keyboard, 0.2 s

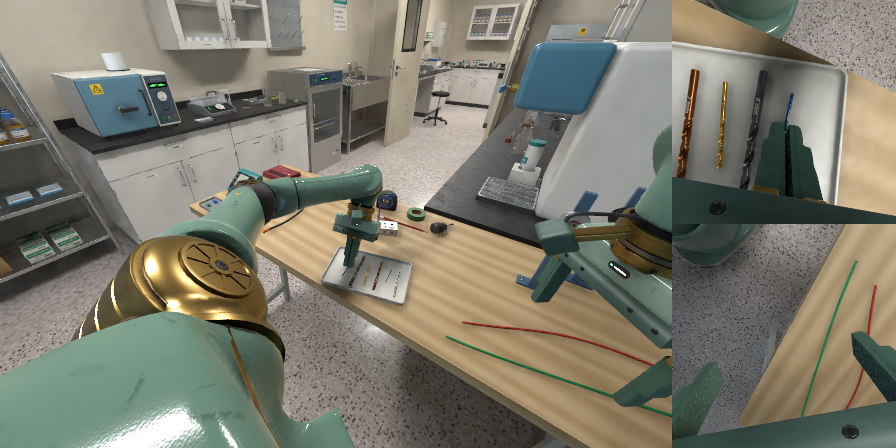R 278 274 168, 0 100 0, -5 0 100, 110. L 34 474 502, -20 89 -40, -90 0 44, 2. Camera 503, 0 57 82, 100 0 0

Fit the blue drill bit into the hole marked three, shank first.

L> d1 r13 w6 i3 l1 z2
